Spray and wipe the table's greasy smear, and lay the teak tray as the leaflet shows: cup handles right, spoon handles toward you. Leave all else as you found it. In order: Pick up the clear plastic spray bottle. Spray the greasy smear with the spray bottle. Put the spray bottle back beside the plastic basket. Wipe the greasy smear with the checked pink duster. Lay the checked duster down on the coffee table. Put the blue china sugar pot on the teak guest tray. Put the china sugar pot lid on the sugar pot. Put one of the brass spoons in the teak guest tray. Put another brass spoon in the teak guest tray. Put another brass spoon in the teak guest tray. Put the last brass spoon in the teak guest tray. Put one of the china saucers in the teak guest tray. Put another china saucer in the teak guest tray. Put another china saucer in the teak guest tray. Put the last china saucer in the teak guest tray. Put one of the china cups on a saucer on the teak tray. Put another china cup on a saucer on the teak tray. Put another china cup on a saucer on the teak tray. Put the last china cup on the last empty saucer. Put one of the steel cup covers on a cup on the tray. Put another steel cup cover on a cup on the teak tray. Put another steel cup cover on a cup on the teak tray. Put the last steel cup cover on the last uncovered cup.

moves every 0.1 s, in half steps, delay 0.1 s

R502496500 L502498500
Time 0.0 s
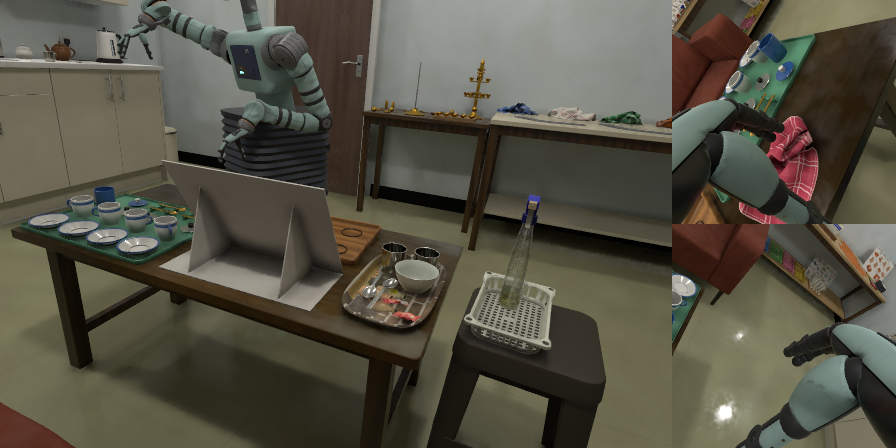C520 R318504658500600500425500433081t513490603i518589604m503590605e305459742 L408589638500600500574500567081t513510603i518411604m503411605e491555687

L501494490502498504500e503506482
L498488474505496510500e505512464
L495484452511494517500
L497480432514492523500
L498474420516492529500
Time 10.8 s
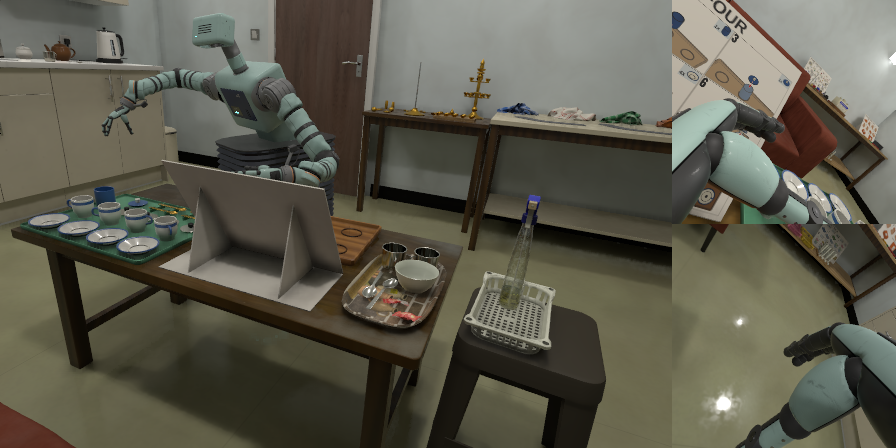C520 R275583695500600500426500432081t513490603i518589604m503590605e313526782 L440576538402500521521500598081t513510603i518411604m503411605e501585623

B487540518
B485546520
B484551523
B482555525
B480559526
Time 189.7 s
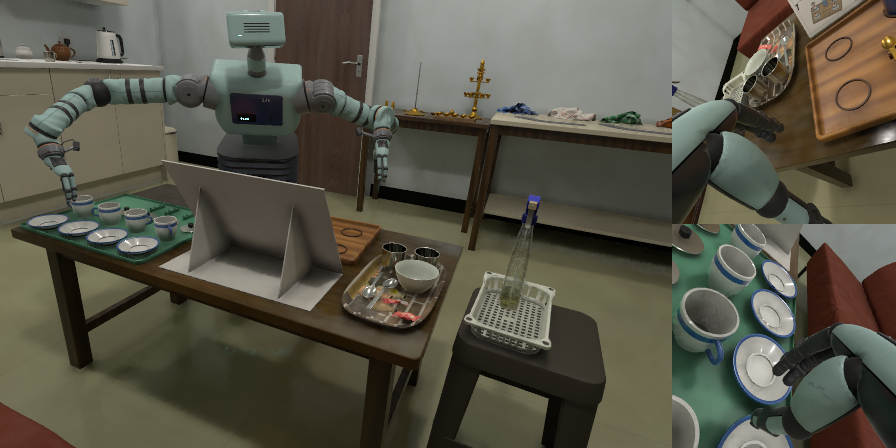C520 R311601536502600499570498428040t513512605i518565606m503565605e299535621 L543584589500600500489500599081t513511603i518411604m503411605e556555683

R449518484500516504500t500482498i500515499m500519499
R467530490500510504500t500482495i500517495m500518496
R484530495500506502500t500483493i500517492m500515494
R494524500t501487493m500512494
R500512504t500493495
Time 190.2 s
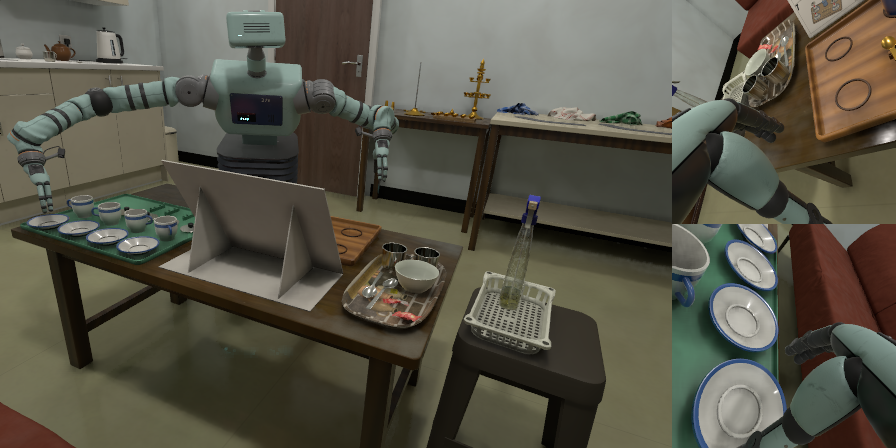C520 R299608532500600500560500420081t513485601i518594601m503595602e301543617 L543584589500600500489500599081t513511603i518411604m503411605e557555683

hold
Rt499499499i500501499m500501499
hold
R500500502
R500516502496500498500
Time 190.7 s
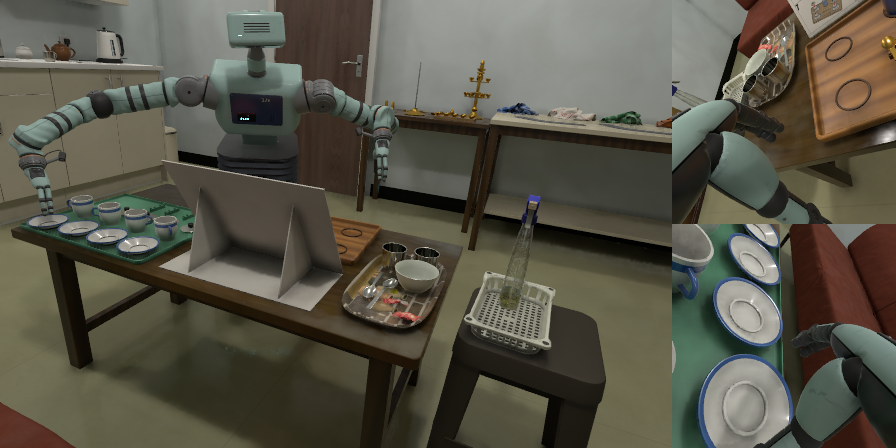C520 R299610533500600500559500420081t513478596i518601597m503601598e301544617 L543584589500600500489500599081t513511603i518411604m503411605e556555683

R500530502494500496500
R500538502
R500540502496500498500
R500532502
R500520502
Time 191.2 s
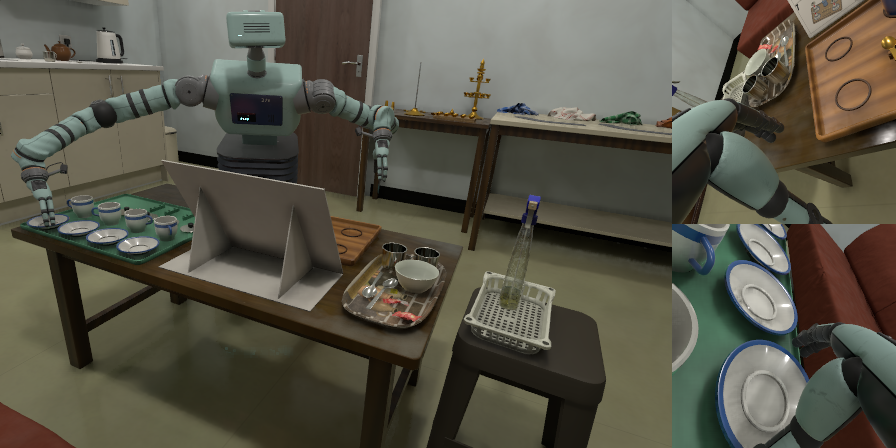C520 R299620533503600497559495420081t513478596i518601597m503601598e303552617 L543584589500600500489500599081t513511603i518411604m503411605e556555683

R502508502
hold
hold
hold
Rt501505503i500495503m500495503
hold
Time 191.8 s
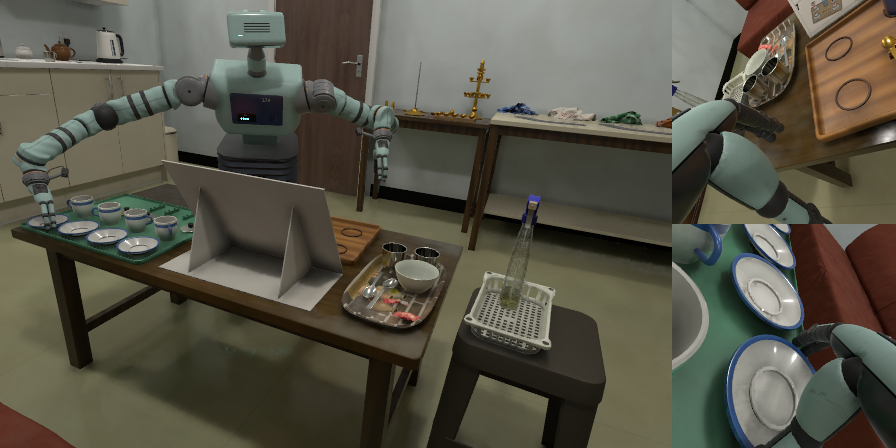C520 R299621532502600497559496420081t512477596i518601597m503601598e304554616 L543584589500600500489500599081t513511603i518411604m503411605e556555683

Ri500496503m500495503
Rt501505503i500496503m500495503
Ri500495503m500496503
Ri500496502m500495503
Rt500498499i500499500m500495502
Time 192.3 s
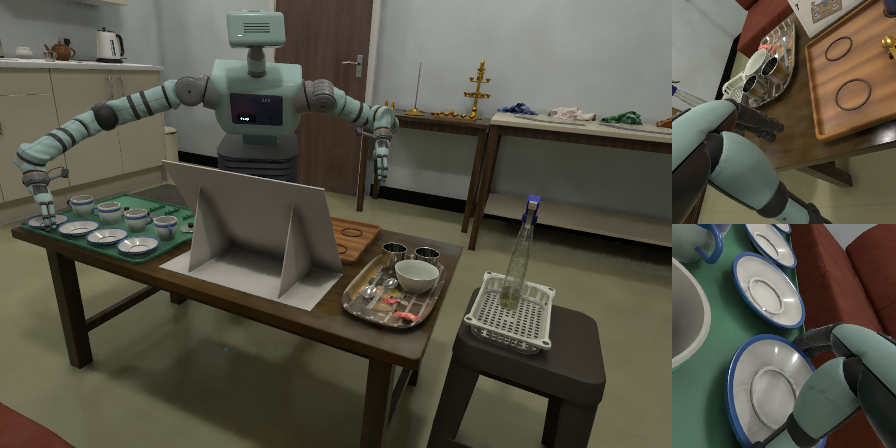C520 R299622532503600497559496420081t513480598i518596601m503594603e304554616 L543584589500600500489500599081t513511603i518411604m503411605e557555683

Rm500494502
Rm500495501
Rm500499500
Rt500505502i500497501
Rt500508503i499496502m500499500
Rt500506503
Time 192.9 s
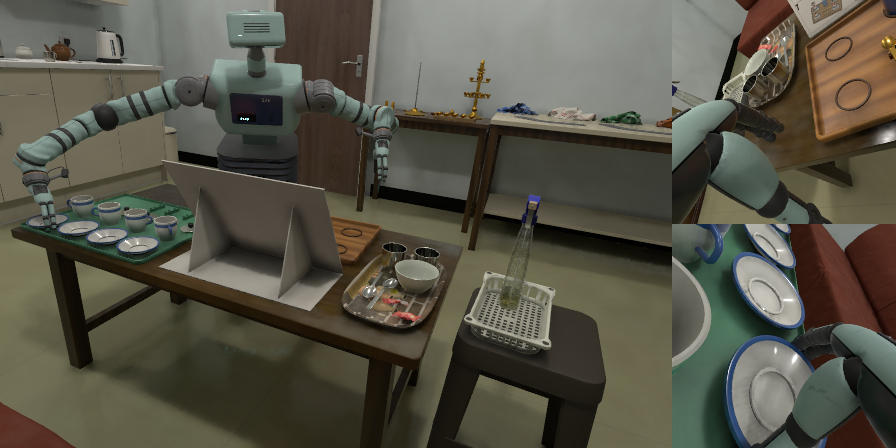C520 R299622533503600496559495420081t513479598i518595601m503589605e304554616 L543584589500600500489500599081t513511603i518411604m503411605e557555683

Ri500496502m500496501
Rt499502501i500495502
hold
hold
R500490502e498490496
R500482502
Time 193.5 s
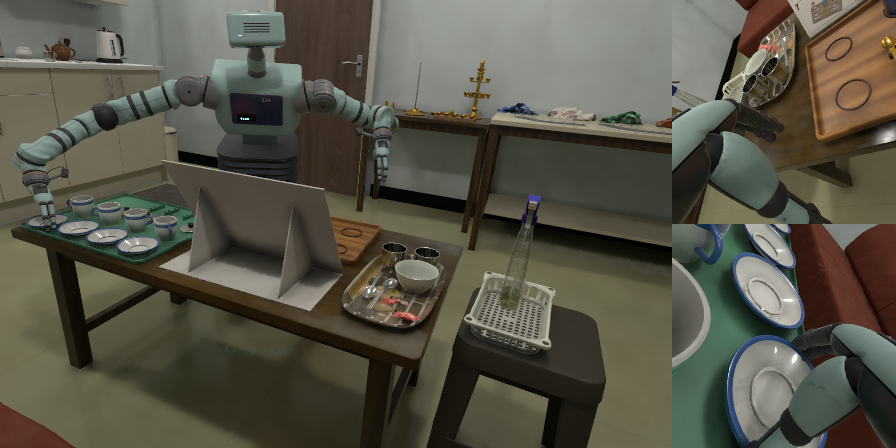C520 R299621533503600496559496420081t513482600i518594601m503588605e304554616 L543584589500600500489500599081t513511603i518411604m503411605e557555683

R502480502
R502482502
R500488502
R500492502
hold
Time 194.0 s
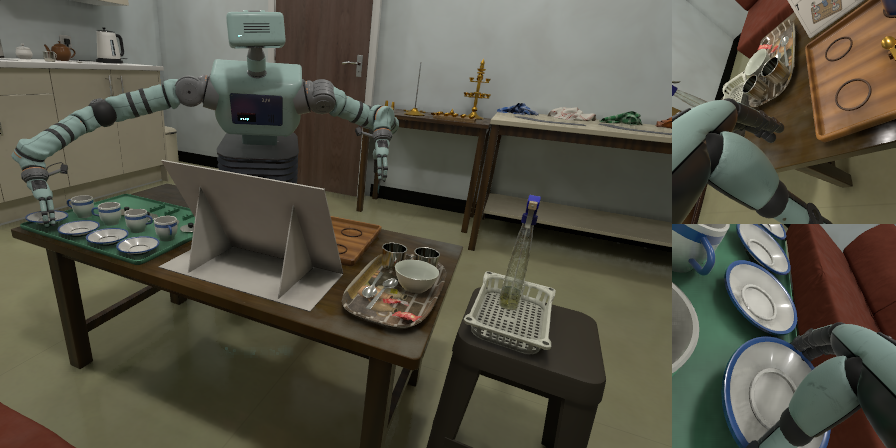C520 R299618532503600496559495420081t513482600i518594601m503588605e303551617 L543584589500600500489500599081t513511603i518411604m503411605e557555683

hold
R502484502
R502470502
R502452502
R506438504500498500500t498502500m501497500
R520436507500492500500
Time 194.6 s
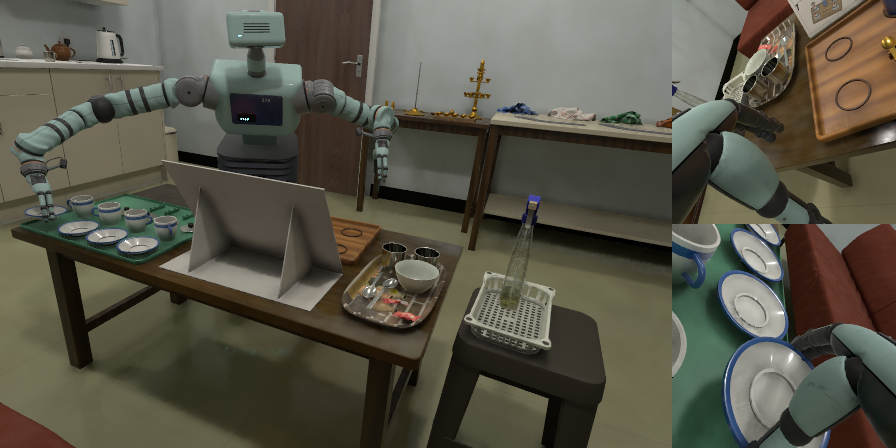C520 R299613532503600496559495420081t513482600i518594601m503588605e301547618 L543584589500600500489500599081t513511603i518411604m503411605e557555683

R537444513502484500500
R559464520502476500500
R578480526500470500500
R592490529500466500500t501502501i499496501m500497501e498486500
R600494531502462500500e503490492
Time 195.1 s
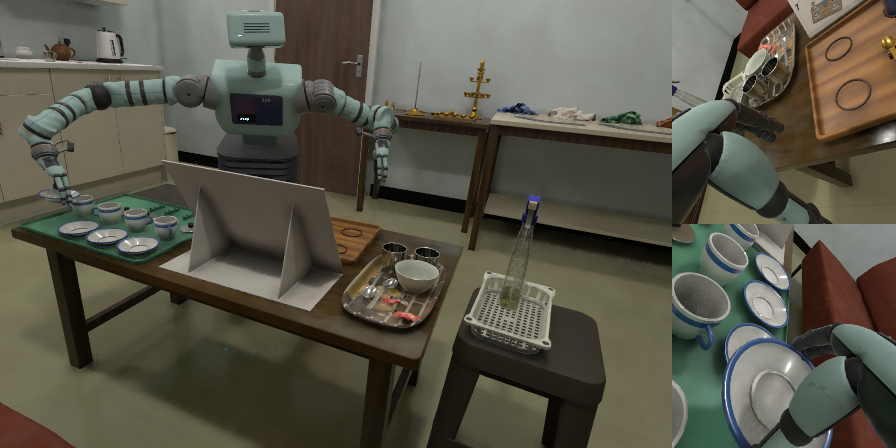C520 R312601536502600497572497431081t512482599i518594602m504588605e299537621 L543584589500600500489500599081t513511603i518411604m503411605e557555683

R604496533502462500500
R604496535500464500500
R604498533500466498500
R604496531502468498500
R604496531502470500500
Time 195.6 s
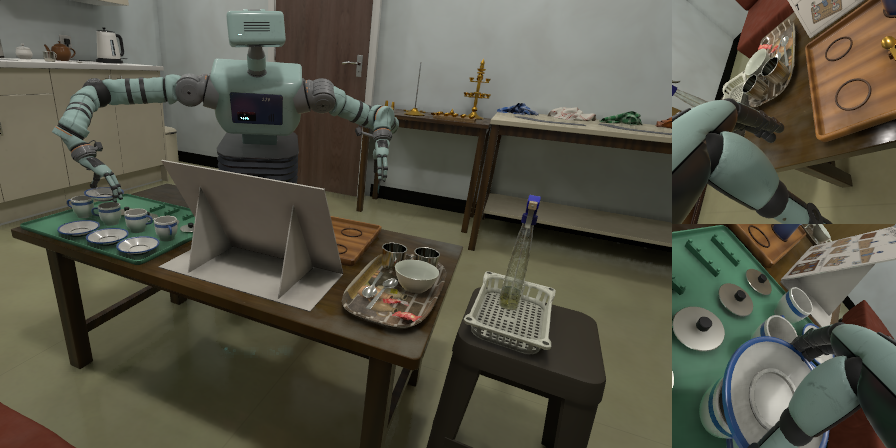C520 R340601544502600499591498459081t513481599i518593602m503588606e299536619 L543584589500600500489500599081t513511603i518411604m503411605e556555683

R606496534500470500500
R606496534500472500500
R606496532500474500500
R606496532500476498500
R604496531500478498500
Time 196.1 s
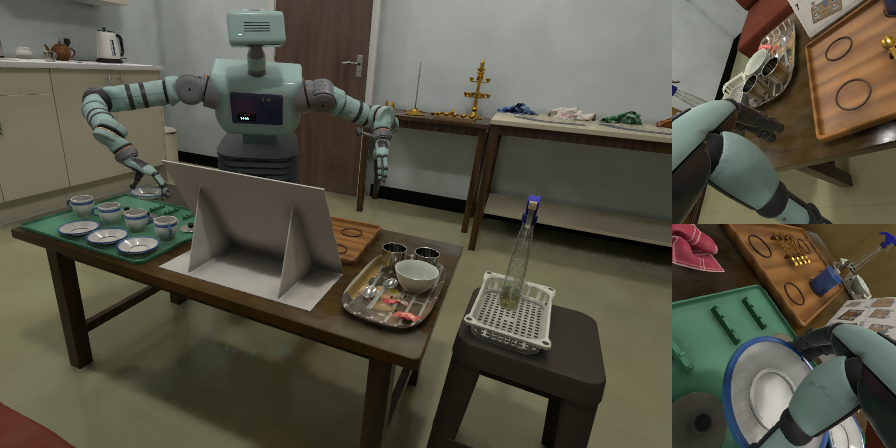C520 R368601553500600500599500484081t513481599i518593602m503588606e303542612 L543584589500600500489500599081t513511603i518411604m503411605e556555683

R604496531500478500500
R604496533500480500500
R604496533500482498500
R602496531500484498500
R602496531500486500500
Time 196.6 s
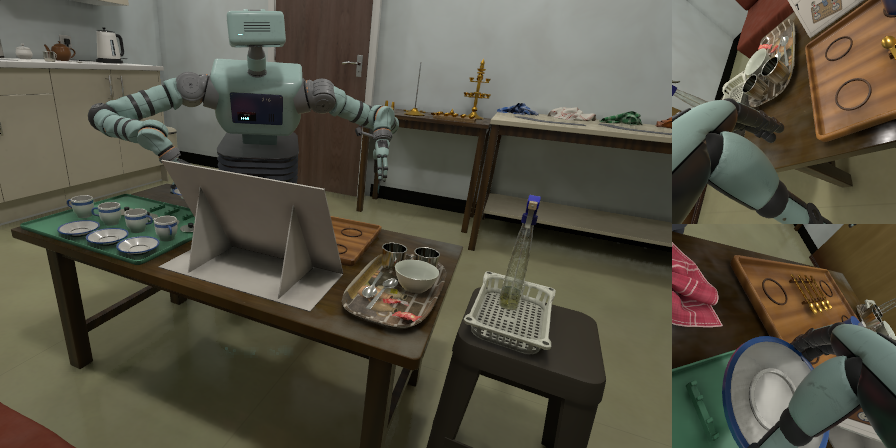C520 R397601561500600500600500504081t513481599i518593602m503588606e314554598 L543584589500600500489500599081t513511603i518411604m503411605e556555683

R604496533498488500500
R604494533498490498500
R602496533500490498500
R602496531500492498500
R600496531500494500500
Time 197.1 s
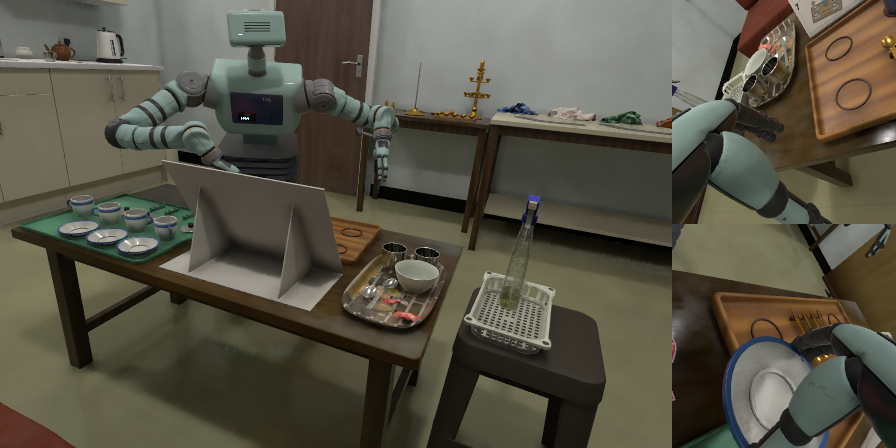C520 R426601569500600500599500515081t513481599i518593602m503588606e334563584 L543584589500600500489500599081t513511603i518411604m503411605e556555684

R598496531500496500500
R592496531500496498500
R574500525
R555506518
R529516510e532524506
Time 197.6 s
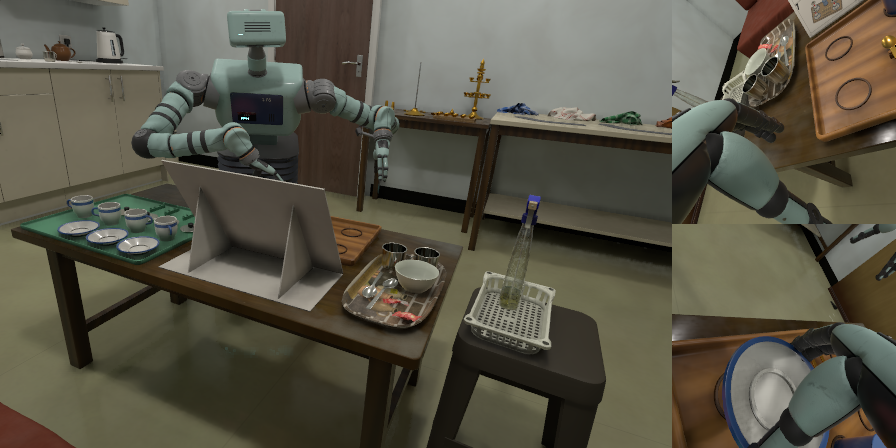C520 R452602577499600500598501520081t513481599i518593602m503588606e358568576 L543584589500600500489500599081t513511603i518411604m503411605e556555684

R512522505
R502514502
hold
Rt498503501i500497501
hold
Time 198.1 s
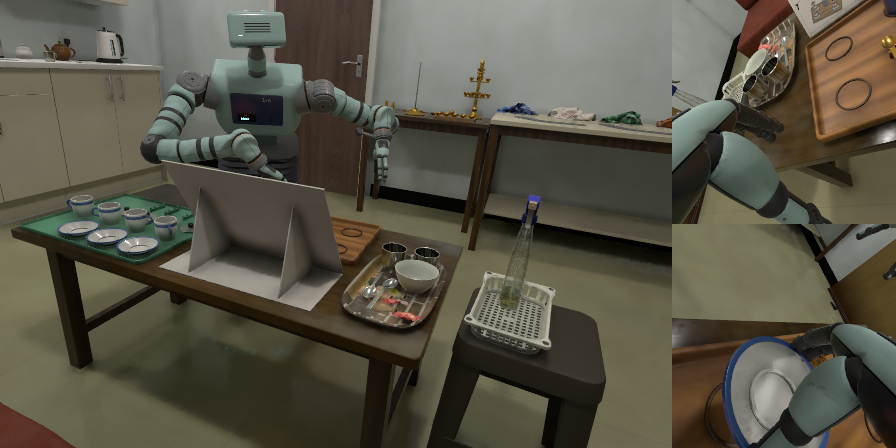C520 R456606578500600500598500520081t513481599i518593602m503588606e362571578 L543584589500600500489500599081t513511603i518411604m503411605e556555684

hold
hold
R498496500
R496496500
hold
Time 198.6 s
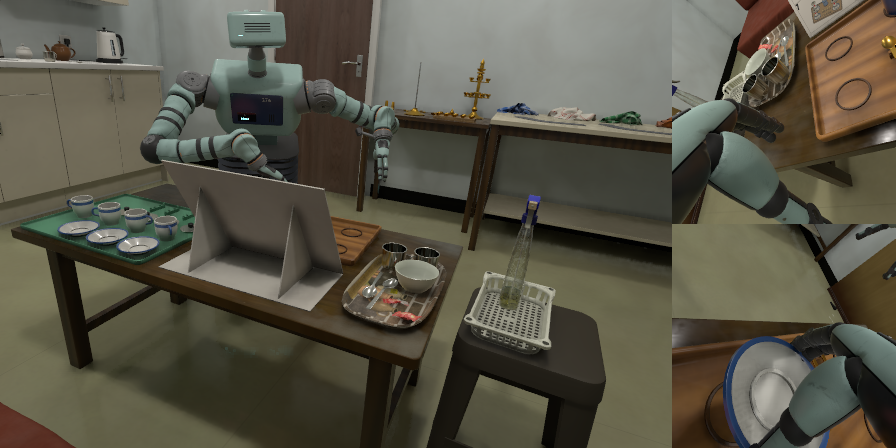C520 R456606578500600500598500520081t512482599i518593601m503588606e362571578 L543584589500600500489500599081t513511603i518411604m503411605e556555684

Rt500502501i499497501
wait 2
R500512502500500498500
R502530504502500496500
R502542504504500496500
R500548504
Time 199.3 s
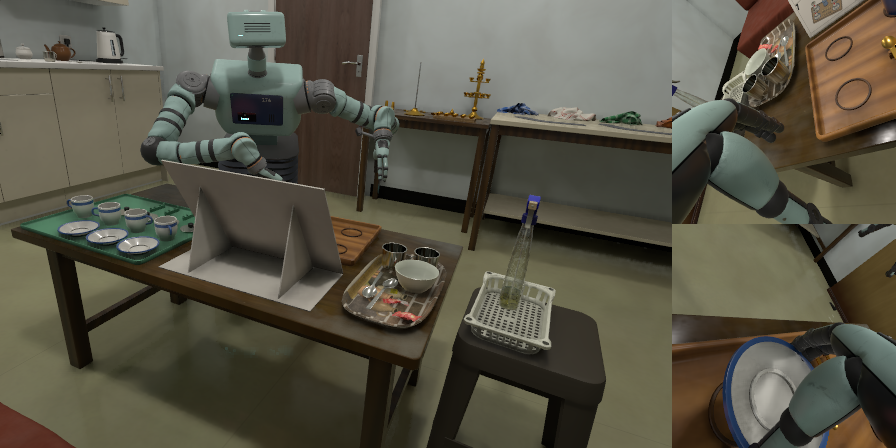C520 R456609578501600501598499520081t512481599i518593601m503588606e362574579 L543584589500600500489500599081t513511603i518411604m503411605e556555684

R500542504500500498500
R500532502
R498522500
R498514502
R498506502
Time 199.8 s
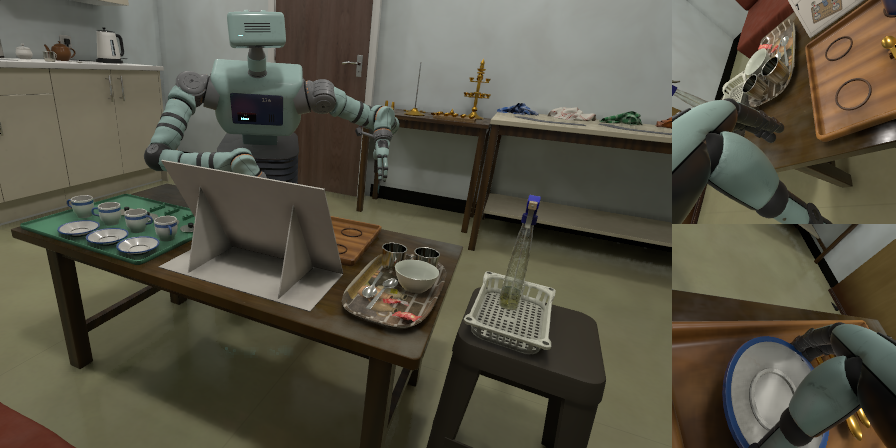C520 R457620578502600503598497520081t513481599i518593601m503588606e362579584 L543584589500600500489500599081t513511603i518411604m503411605e556555683

hold
R498500500
hold
Rt498502501i499498501m500498500
Rt500501500i500499500m500499500
Rt500499500i500500499m500501500
Rt500499499i500501499
Rt498498499i500502499m500502500
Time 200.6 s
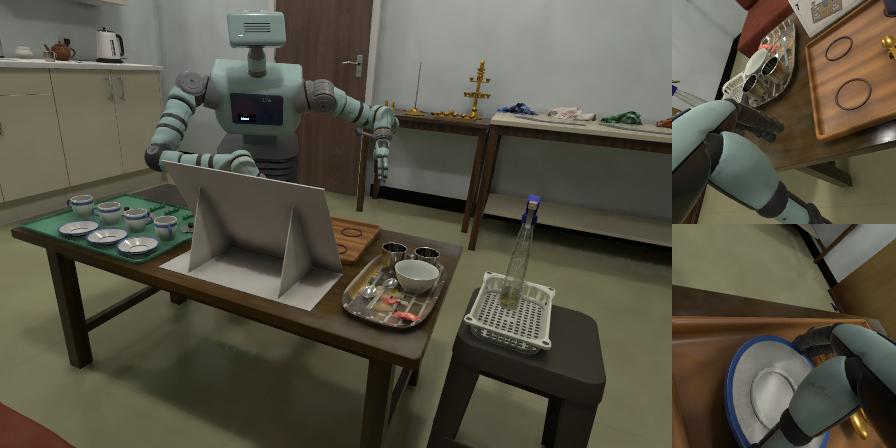C520 R457621578503600503598497520081t512480598i518594600m503588605e362580584 L543584589500600500489500599081t513511603i518411604m503411605e556555683

Rt501497498i500503499m500503499
Rt502495496i500505497m500508496
Rt500497497m500511493
Rt500501500i500502499m500511494
Rt499502501m500506497
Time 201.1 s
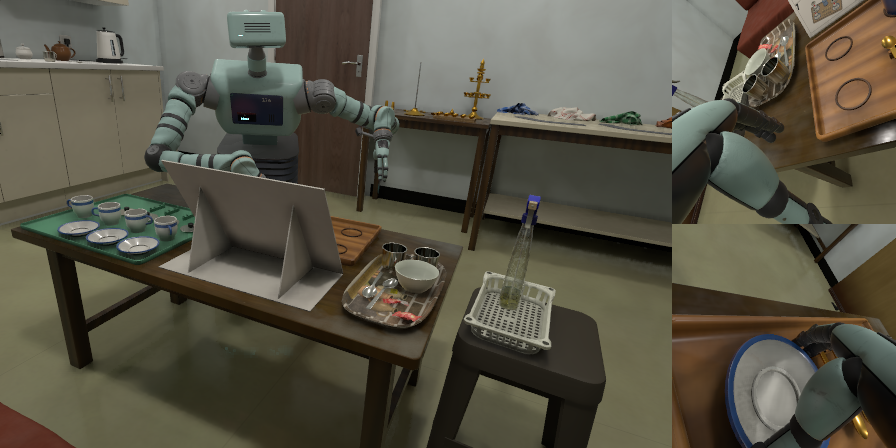C520 R457622578503600502598497520081t513475595i518599598m503598600e362580584 L543584589500600500489500599081t513511603i518411604m503411605e556555683

Rm500502499
Rt500502501
R500494502
R500476502i500501500
R498456502
R492436499500502500500
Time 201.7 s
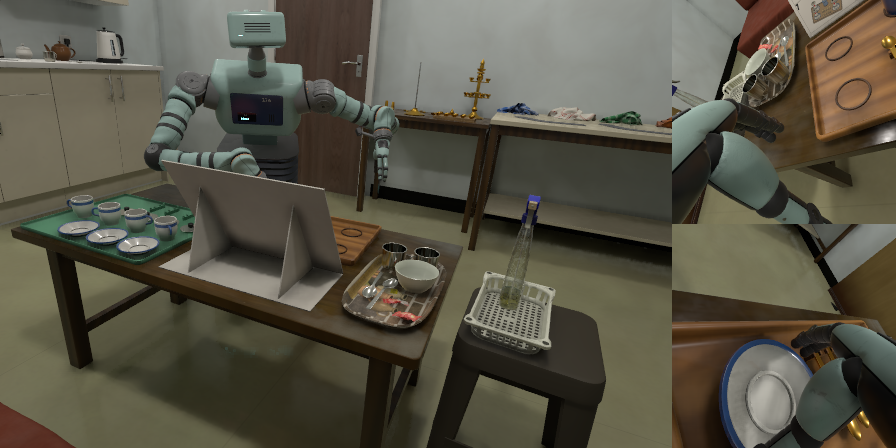C520 R457618578502600502598497520081t513478597i518600598m503601598e362579584 L543584589500600500489500599081t513511603i518411604m503411605e556555683

R486424497500504500500
R469434490500510500500
R449452484500514500500
R425470477500522500500e429486511
R408488471502528500500
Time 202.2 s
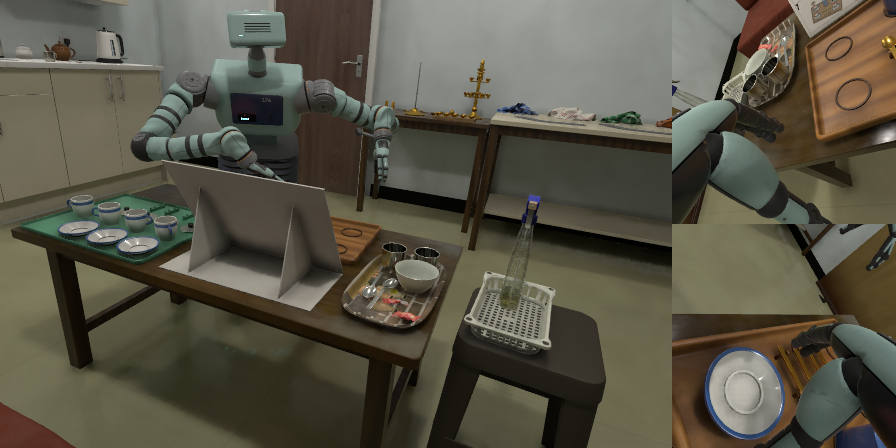C520 R448603575503600501599497510081t513478597i518601598m503601598e354570579 L543584589500600500489500599081t513511603i518411604m503411605e556555684

R400496469502530502500
R398498467500530502500
R398498467500530502500
R398498469500532502500
R398500469500532502500
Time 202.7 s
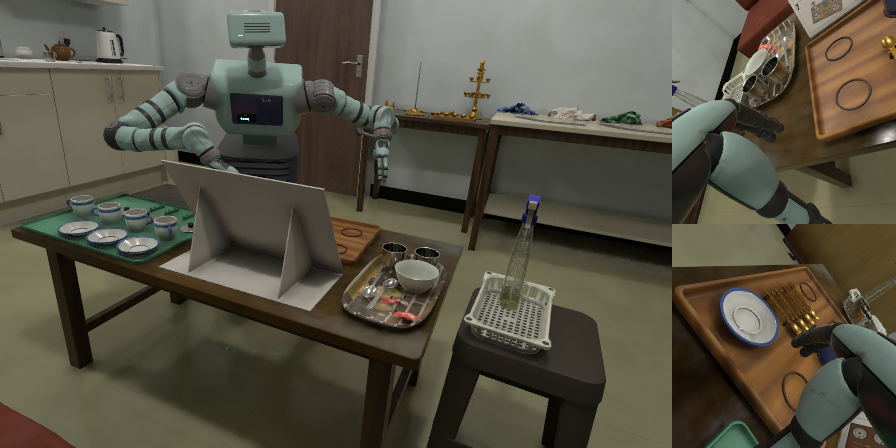C520 R421602566503600501598498481081t513478597i518601598m503601598e329565589 L543584589500600500489500599081t513511603i518411604m503411605e556555684

R398500467500530502500
R400498463500530502500e440462550
R403498459500532502500
R410498447498532502500
R418498436498530502500
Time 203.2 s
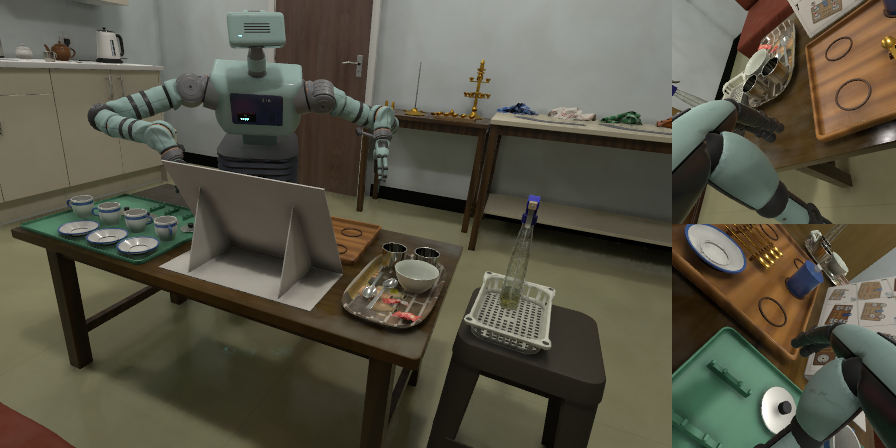C520 R393602556502600501588499453081t513478597i518601598m503601598e310553603 L543584589500600500489500599081t513511603i518411604m503411605e556555684

R433498423500530502500
R448498410500532502500
R467498401500532502500
R483498399500532502500
R495496397498532502500
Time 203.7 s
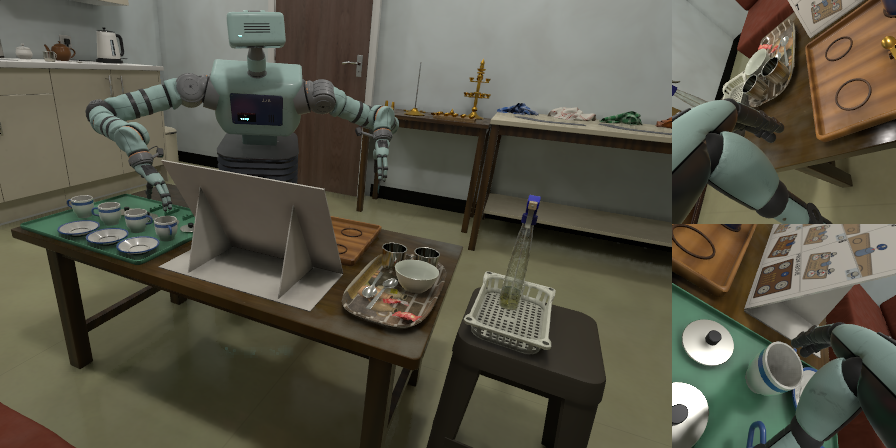C520 R378602532501600501571500429081t513478597i518601598m503601598e310550602 L543584589500600500489500599081t513511603i518411604m503411605e557555683

R501496396498530502500
R505496400498530502500
R506500410498528502500
R505512430498522502500
R505524452498514502500
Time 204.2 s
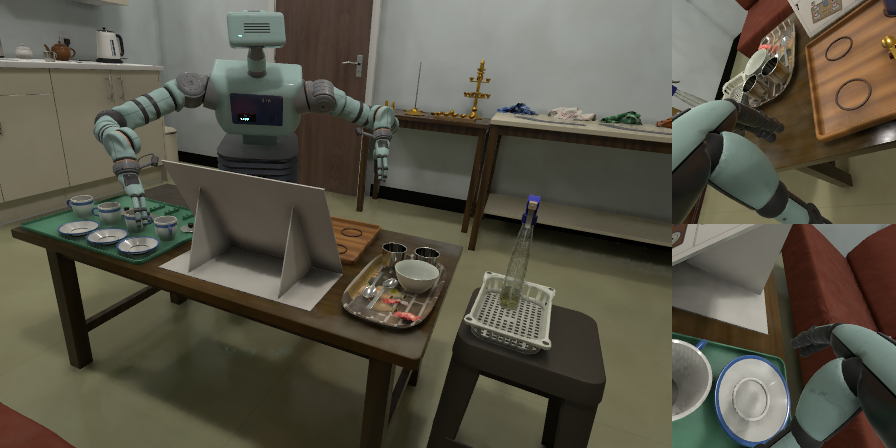C520 R378603505500600501549501413081t513478597i518601598m503601598e324556588 L543584589500600500489500599081t513511603i518411604m503411605e556555683

R506530474496508502500
R505526492
R502514500
hold
R502498502
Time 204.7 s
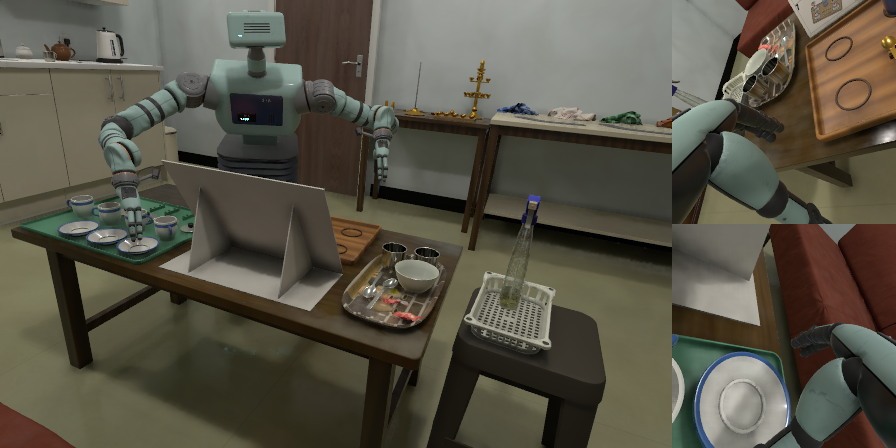C520 R378610500500600500544500410081t513478597i518601598m503601598e330560584 L543584589500600500489500599081t513511603i518411604m503411605e556555684

hold
R500498502
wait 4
R502514504498500498500t500499500i500501499
R502532506494500496500
R500542504494500498500
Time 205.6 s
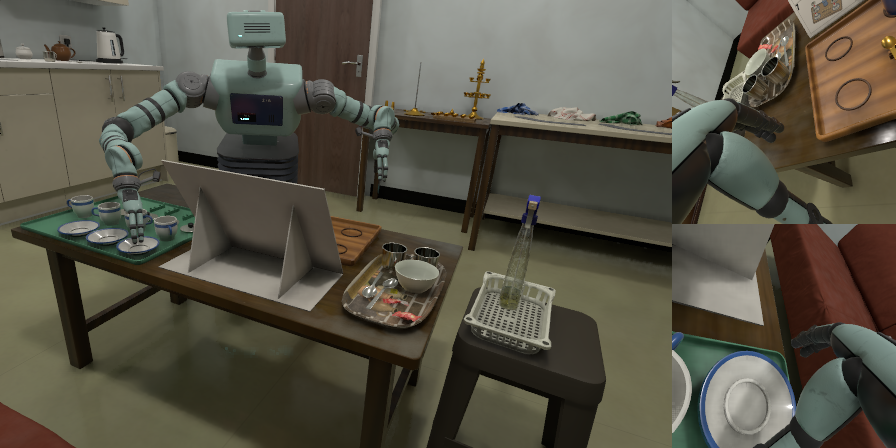C520 R379612500501600499544499410081t513478597i518601597m503601598e330561585 L543584589500600500489500599081t513511603i518411604m503411605e556555684

R500542504496500498500
R500532504
R500520502
R500508502
hold
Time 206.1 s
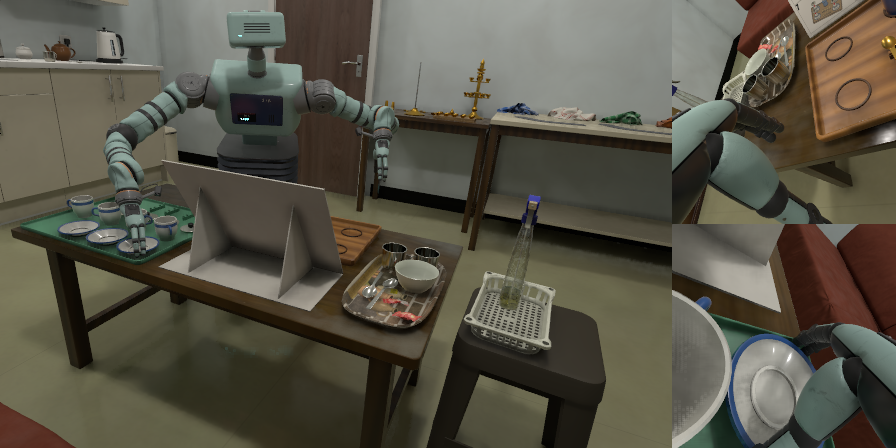C520 R379622501502600496544496411081t513478597i518602597m503601598e332566587 L543584589500600500489500599081t513511603i518411604m503411605e556555684

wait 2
Rt500502501i500495503m500498502
Rt500505503i500493504m500495503
Rt500505503m500495503
Ri500494503m500495503
Rt500499499i499500500m500495503
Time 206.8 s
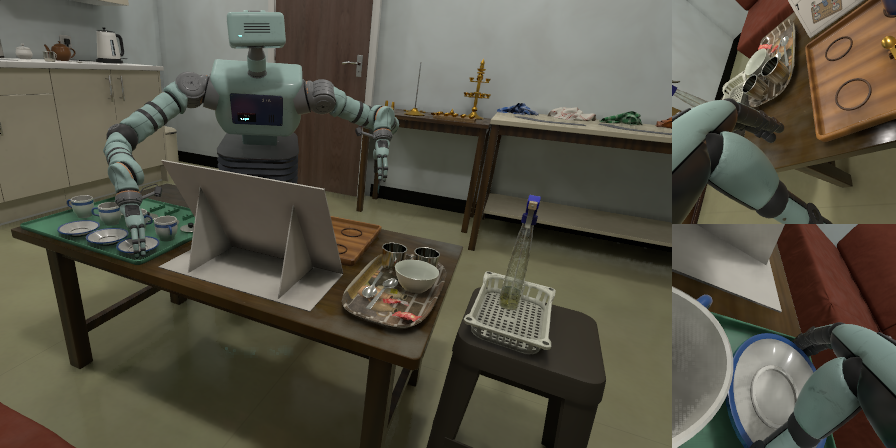C520 R379622501502600496544496410081t513480599i518597600m503597601e332566587 L543584589500600500489500599081t513511603i518411604m503411605e556555684

Rt500498498m500495503
Rm500495503
Rm500495502
Rt500499500i501500500m500495501
Rm500495500
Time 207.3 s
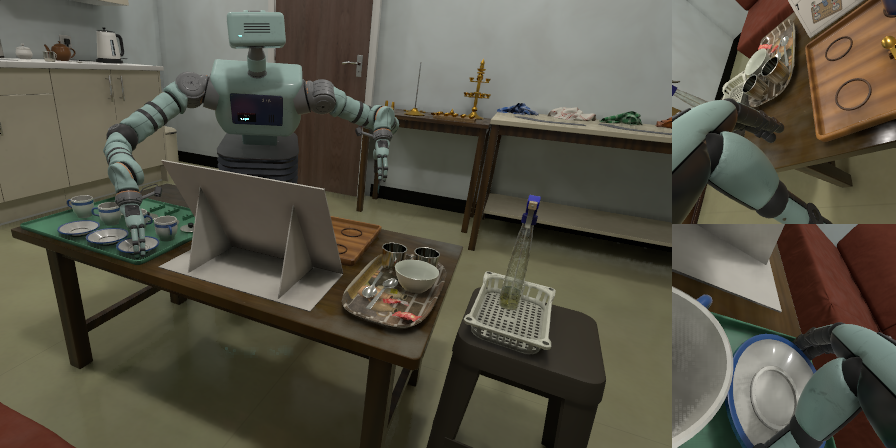C520 R379622501502600496544496410081t513479597i517597600m503590605e332566587 L543584589500600500489500599081t513511603i518411604m503411605e556555684

Rt500503501i500497501m500499500
Rt500506502i500495502
Rt500505502
Ri500496502m500497501
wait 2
Rt499502501
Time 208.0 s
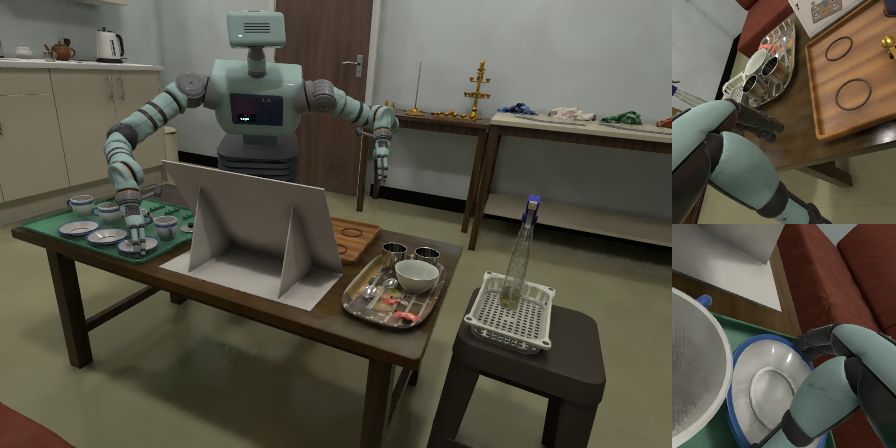C520 R379622501502600496544496410081t513482599i518595601m503588606e332566587 L543584589500600500489500599081t513511603i518411604m503411605e556555684

R500496502
R500486502
R500472502
R500454502
R500436502
R500416502
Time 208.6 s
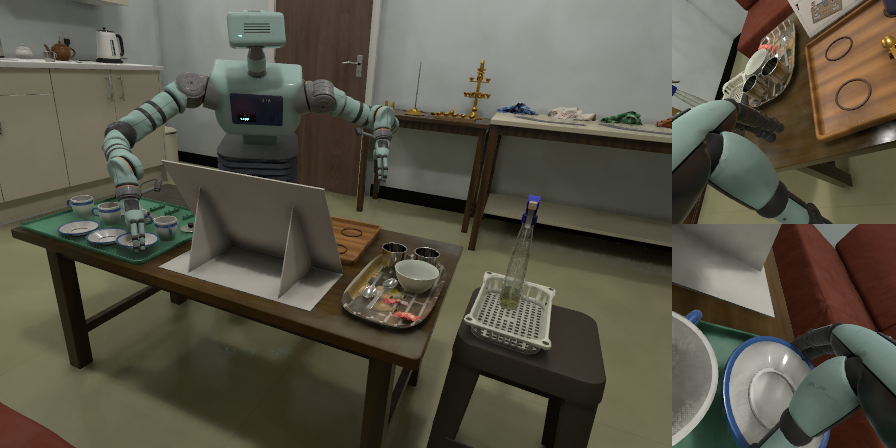C520 R379617501502600496544496410081t513482599i518594601m503588606e331564587 L543584589500600500489500599081t513511603i518411604m503411605e556555684

R504404506
R511410519
R520422533
R532446554502500500500
R543466573
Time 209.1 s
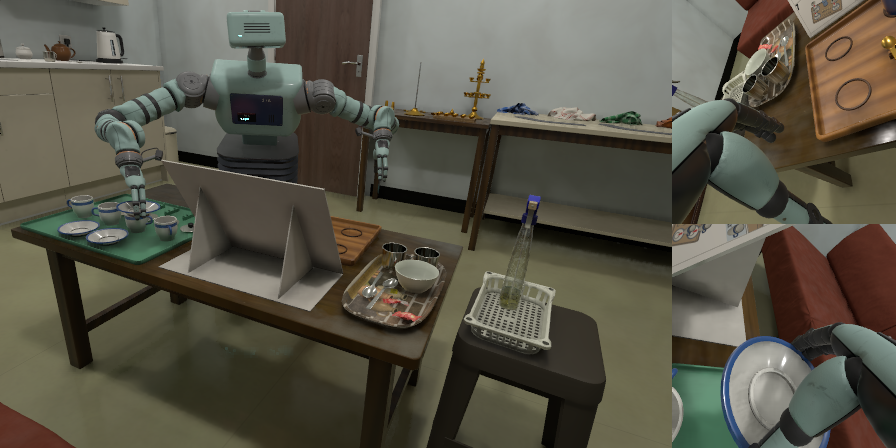C520 R381594504502600496544495410081t513482599i518594601m503588606e325554586 L543584589500600500489500599081t513511603i518411604m503411605e556555684

R550482584
R556494586502500500500
R564498585504500500500
R573498579
R581498568
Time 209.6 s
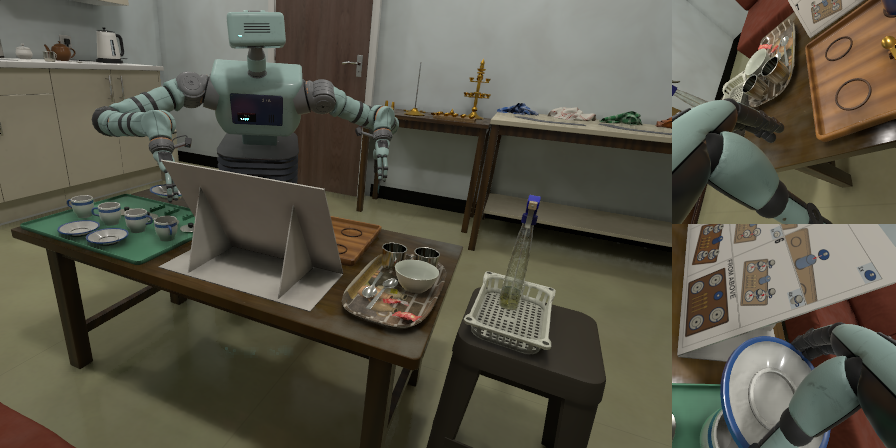C520 R396590526501600497544497410081t513482599i518594601m503588606e322554588 L543584589500600500489500599081t513511603i518411604m503411605e556555684

R588498558502498500500
R595498549504498502500
R600496537
R600496527502500500500
R599500523
